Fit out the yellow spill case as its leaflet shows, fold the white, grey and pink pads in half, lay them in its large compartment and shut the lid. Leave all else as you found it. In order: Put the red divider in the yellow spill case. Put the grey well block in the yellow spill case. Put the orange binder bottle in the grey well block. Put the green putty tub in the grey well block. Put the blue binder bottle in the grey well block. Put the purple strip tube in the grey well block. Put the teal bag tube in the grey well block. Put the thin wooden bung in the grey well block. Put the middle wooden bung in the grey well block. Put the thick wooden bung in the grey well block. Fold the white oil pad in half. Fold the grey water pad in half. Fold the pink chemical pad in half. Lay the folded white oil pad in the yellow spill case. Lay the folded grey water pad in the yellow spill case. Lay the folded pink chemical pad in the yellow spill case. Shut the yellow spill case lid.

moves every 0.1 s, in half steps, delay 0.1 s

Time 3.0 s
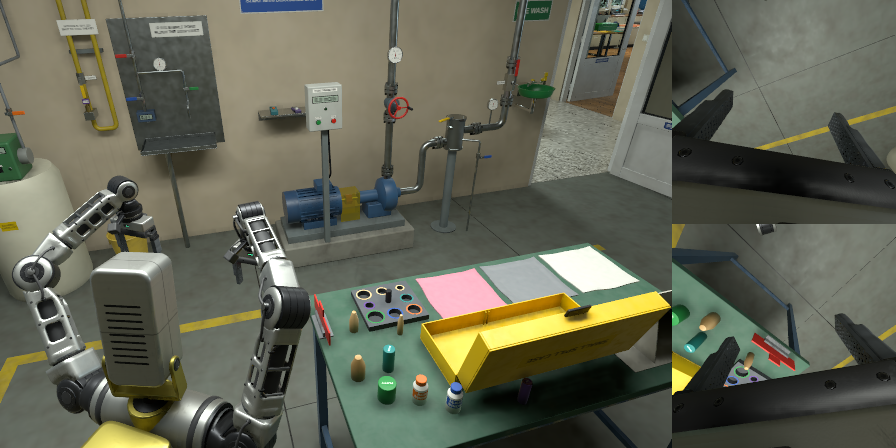C530 R444684485500600500405500530110e472649421 L353679513500600500405500530110e314657462

B500500575
B500500572
B500500568
L501500502 B500500564
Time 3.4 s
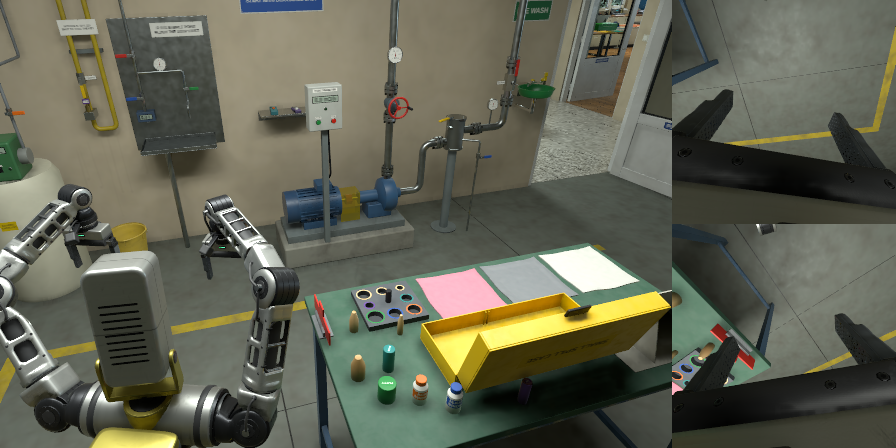C530 R423684494500600500400500508110e464649438 L328679501500600500400500508110e302657442

B500500560
B500500556
B500500551
B500500545
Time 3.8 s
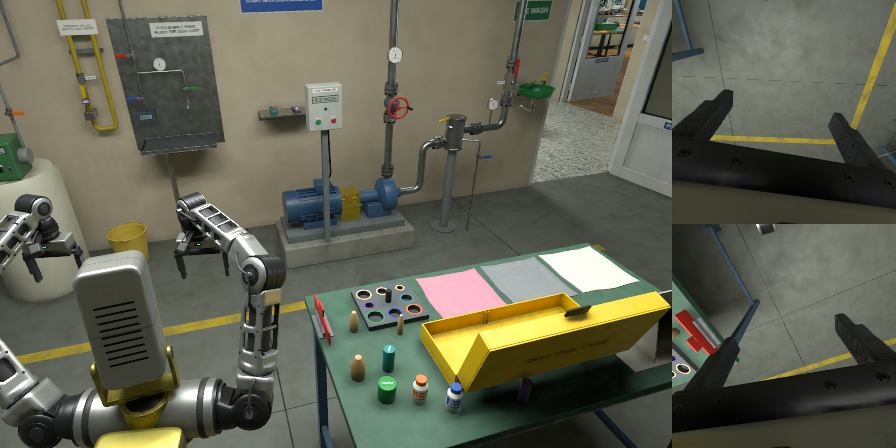C530 R405684497500600500401500490110e456649450 L310679487500600500401500490110e295657424

B500500539
R503500501 B500500533
B500500528
L503500501 B500500522
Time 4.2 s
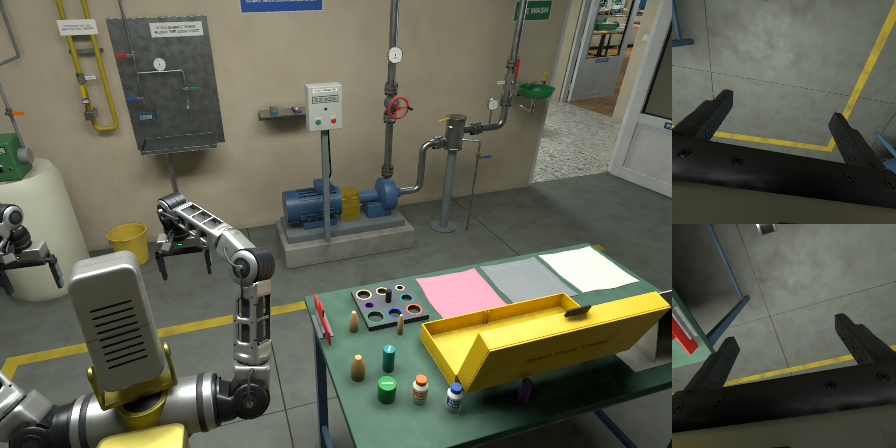C530 R393684497500600500402500478110e449649457 L300679476500600500402500478110e293657412

B500500516
B500500510
L501500502
hold
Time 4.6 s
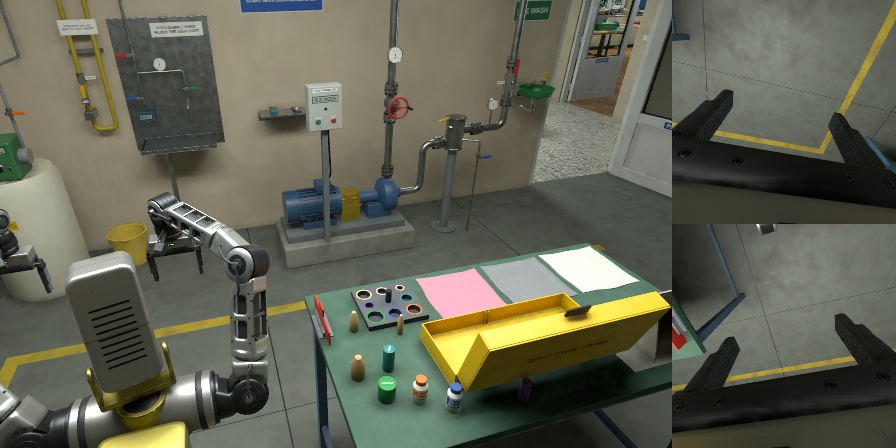C530 R388684497500600500404500473110e446649459 L296679471500600500404500473110e292657407

hold
R502500499
hold
hold
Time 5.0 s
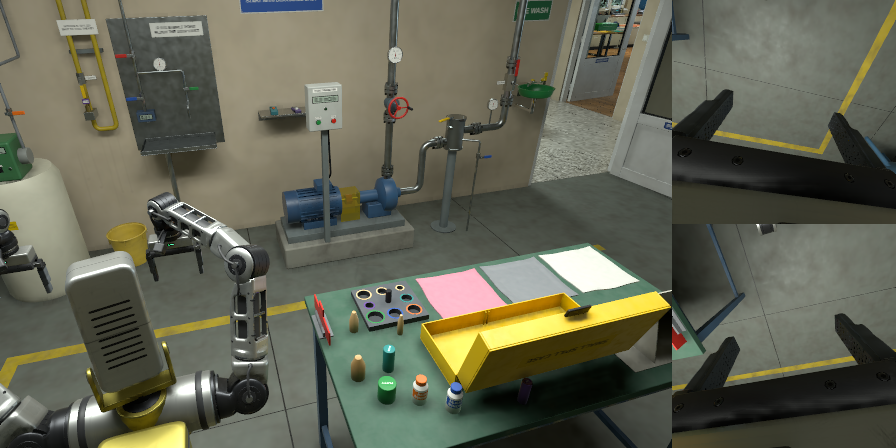C530 R388684497500600500404500473110e446649459 L296679471500600500404500473110e292657407

hold
B502500500
B507500500
B515500500
B523500500
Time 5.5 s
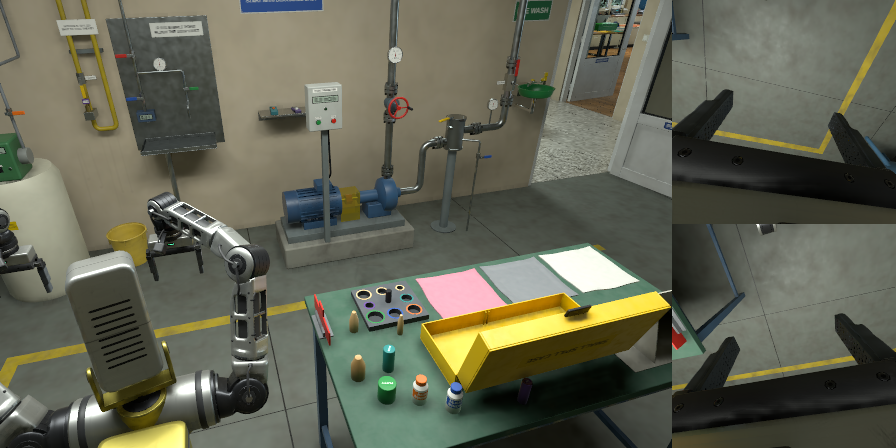C530 R388684498500600500404500473110e446649460 L296679472500600500404500473110e292657408

B530500500
B537500500
B543500500
B549500500
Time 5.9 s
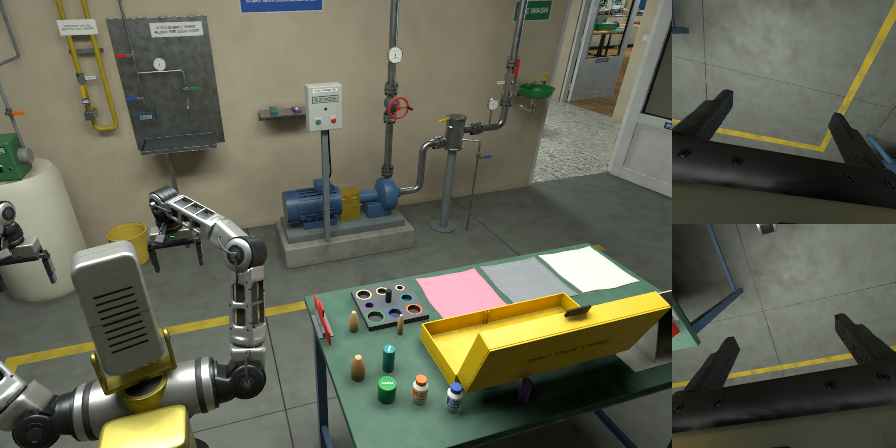C530 R384684510500600500404500473110e443649472 L292679484500600500404500473110e289657420

B555500500
B560500500
B563500500
B566500501
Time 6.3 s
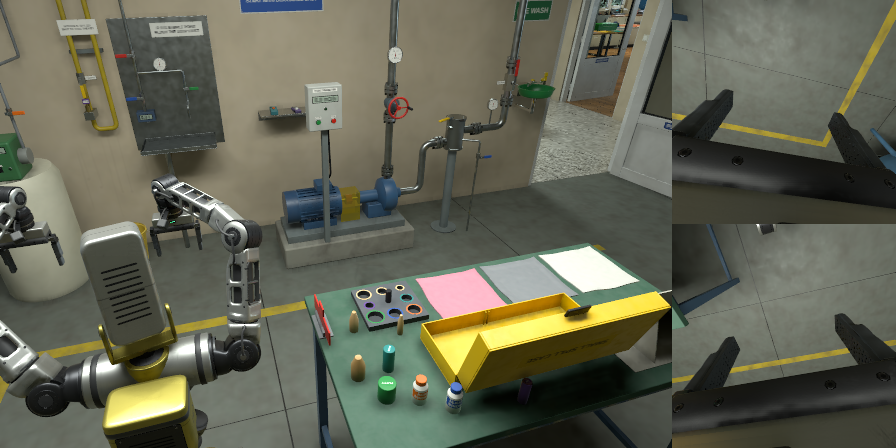C530 R378684532500600500404500473110e436649494 L286679506500600500404500473110e282657442

B569500501
B572500500
B573500500
B573500500
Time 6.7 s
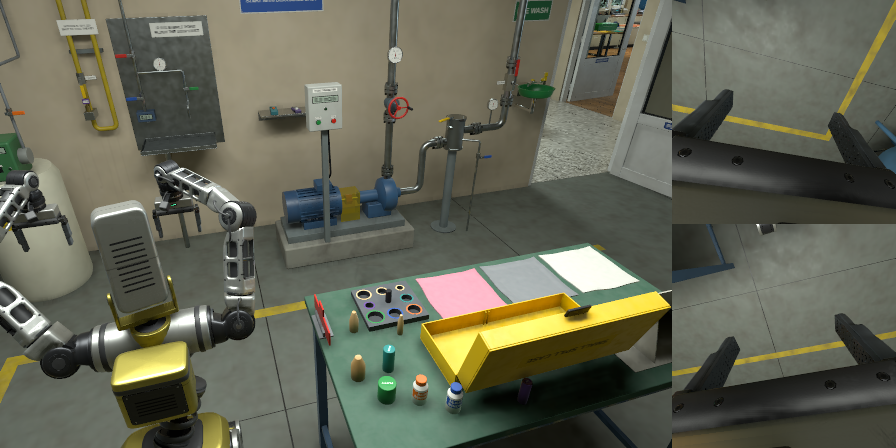C530 R370684560500600500404500473110e428649523 L278679534500600500404500473110e274657470

B572500500
B571500500
B570500500
B567500500
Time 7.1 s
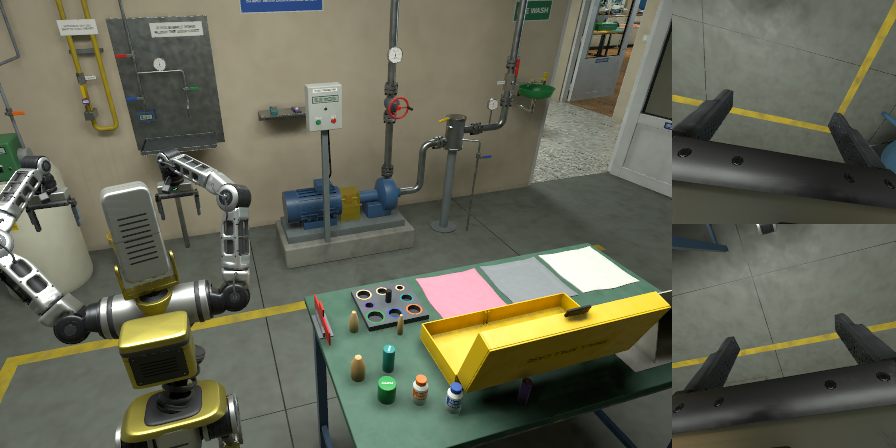C530 R361684590500600500404500473110e420649552 L269679564500600500404500473110e266657500

B563500500
B559500501
B554500501
B548500500
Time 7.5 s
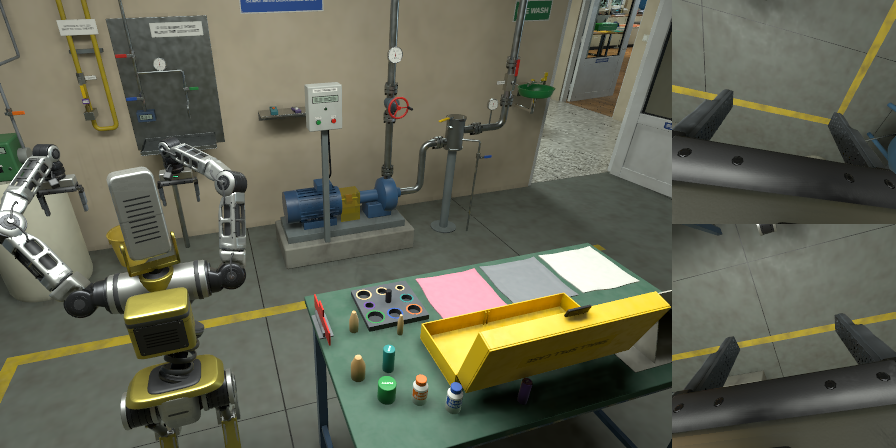C530 R354684617500600500404500473110e412649579 L262679591500600500404500472110e258657526

B542500500
B536500500
B530500500
B522500500
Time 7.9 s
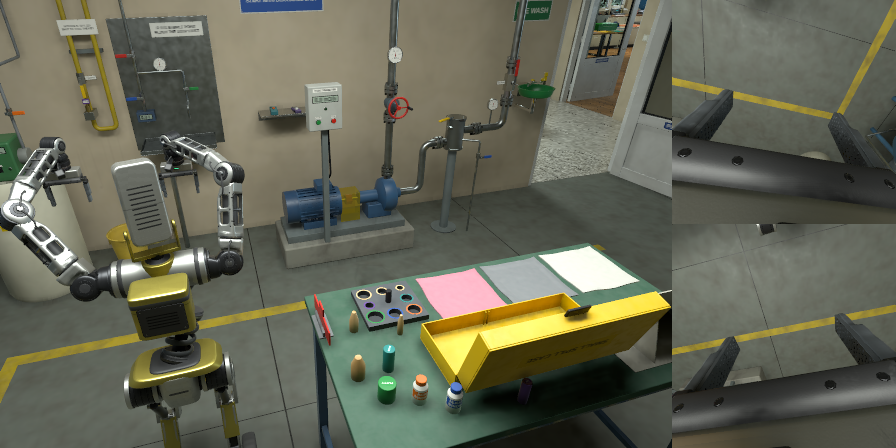C530 R349684635500600500404500472110e407649597 L257679608500600500404500472110e253657544

B514500500
B507500500
B504500498
B506500492
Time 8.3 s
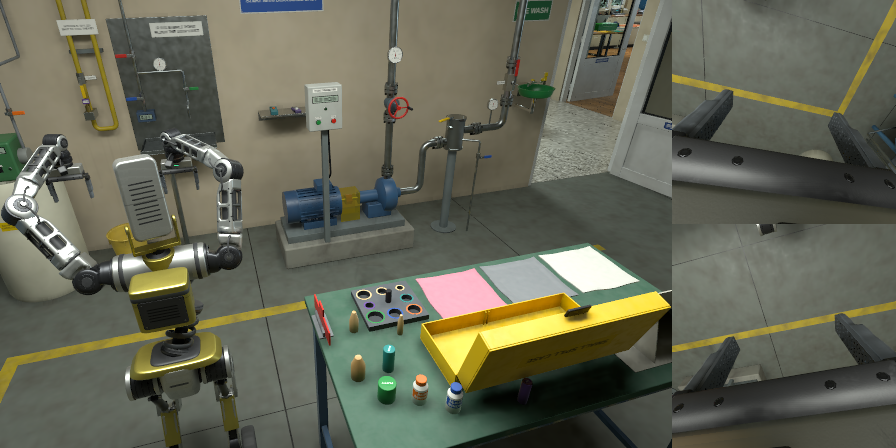C530 R347684641500600500404500473110e405649604 L255679615500600500404500472110e251657551

B512500485
B519500478
B526499471
B531499464
